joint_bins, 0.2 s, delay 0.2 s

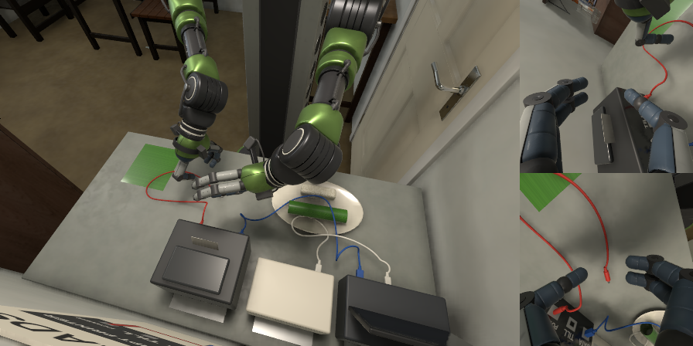R joints -38 -6 87 -37 -61 -111, 409 -41 64, 0 0 -100, -95 31 0, 46, tips 0 -32 129, 12 31 130, -12 31 130. L joints 3 -1 89 34 -88 -54, 511 63 187, 43 -83 -36, -48 13 -87, 50, tips 0 34 145, 12 -33 146, -12 -33 147. Torso joints 815. Base. Camera 701 259 635, -51 -21 -83, -39 92 0

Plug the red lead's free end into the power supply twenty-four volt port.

128 130 120 126 133 133 73 128 134 128 128 121 128 128 122 128 128 128 128 128 128 128 102 128 128 128 128 128 128 128 128 128 128 128 128 128
